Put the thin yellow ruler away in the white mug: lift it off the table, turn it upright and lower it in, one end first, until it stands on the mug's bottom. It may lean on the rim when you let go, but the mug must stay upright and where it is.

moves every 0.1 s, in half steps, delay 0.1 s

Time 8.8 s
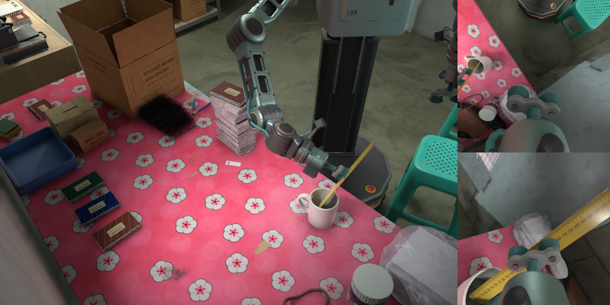C544 R565688418582535455506416446000e506632510 L622642436499600500600501491040e651568510

R515542493510500521500
R509528496507498515500
R506512497505498507500
hold
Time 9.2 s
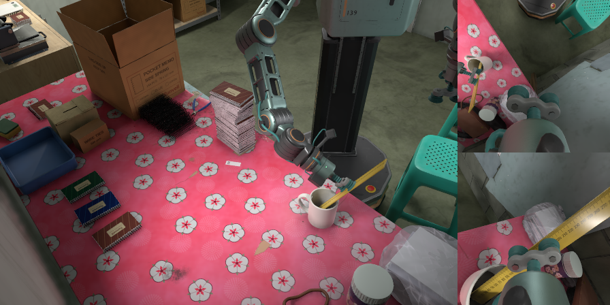C544 R568696416577547457516421441000e513632506 L622642436499600500600501491040e651568510

hold
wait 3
R498504502
R498510502
R498512502
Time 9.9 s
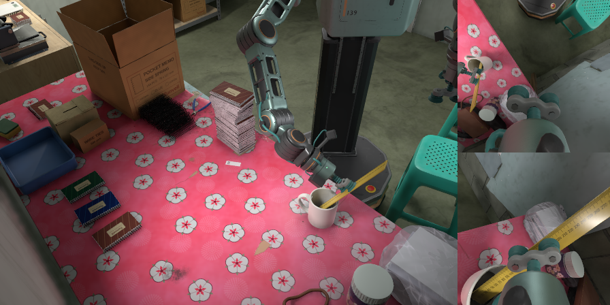C544 R568697417577548457516421441000e514632506 L622642436499600500600501491040e652568510

R498510502
R498512502
R500500500
hold
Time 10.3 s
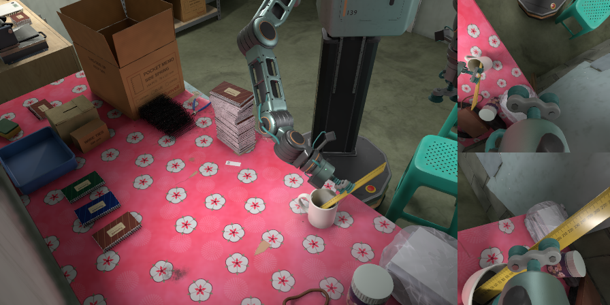C544 R568699417577548457516421441000e514634506 L623642437499600500600501491040e652568510

hold
hold
hold
hold
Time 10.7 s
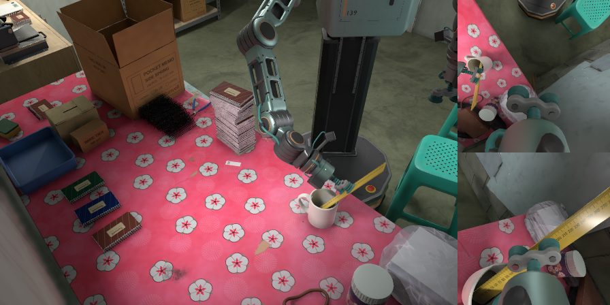C544 R568698417577548457516421441000e514634506 L622642436499600500600501491040e652568510

R502500502500500500530
hold
hold
R500500500
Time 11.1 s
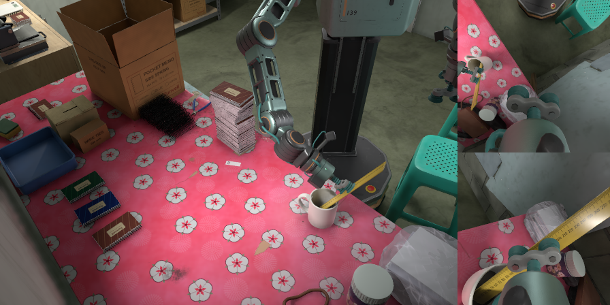C544 R568698417577547457515421441040e514633506 L622642436499600500600501491040e652568510

hold
hold
R500498500
R492492503
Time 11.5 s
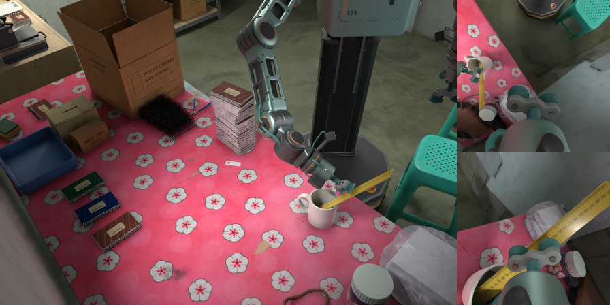C544 R568698417577548457516421441040e514634506 L622642436499600500600501491040e652568510

R481484509
R461468521
R443452533
R431446537
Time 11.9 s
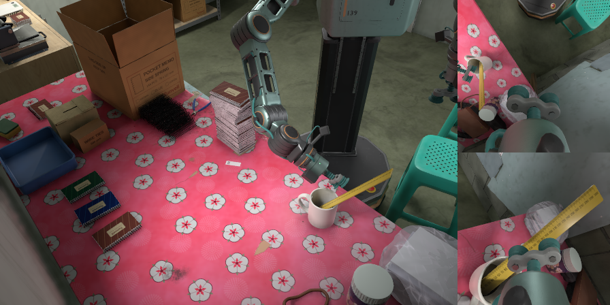C544 R564695419577548457516421441040e510630508 L623642436499600500600501491040e652568510

R433446536
R446454530
R461466521
R480484512
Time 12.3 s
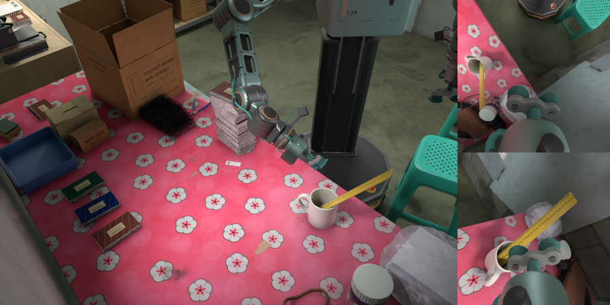C544 R549684427577547457516421441040e498619516 L622642437499600500600501491040e652568510

R492494503
hold
hold
hold
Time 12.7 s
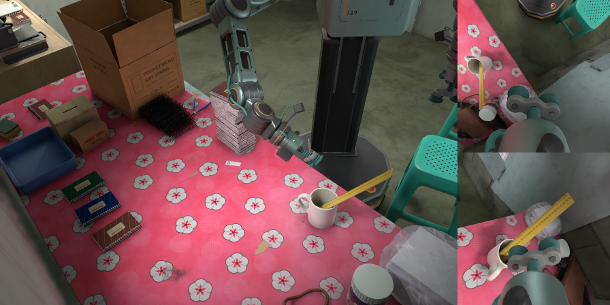C544 R548682428577548457516421441040e496617517 L622642436499600500600501491040e652568510

hold
hold
hold
hold
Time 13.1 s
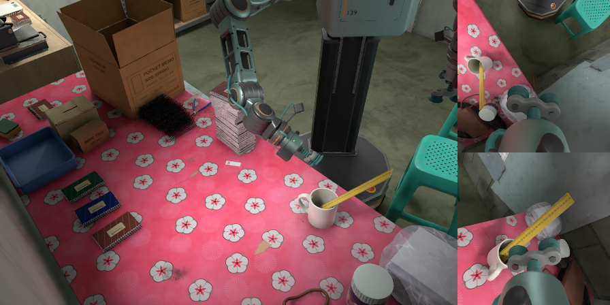C544 R548682428577548457516421441040e496617517 L622642436499600500600501491040e652568510

hold
hold
